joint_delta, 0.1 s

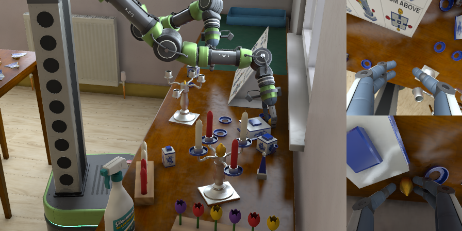R joints 6 38 50 -40 -75 -85, 727 -351 749, 21 0 -98, 0 100 0, 36, tips 0 -27 145, 12 26 146, -12 27 146. L joints -34 28 93 32 -95 134, 517 -144 898, 0 0 -100, 0 -100 0, 34, tips 0 26 145, 12 -25 147, -12 -25 147. Torso joints 551. Base. Camera 291 -1853 1578, 4 88 -47, 100 -5 0

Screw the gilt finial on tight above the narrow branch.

R500496515502492493499t500500500i500500500m500500500 Lt500500500i500500500m500500500 B500500500
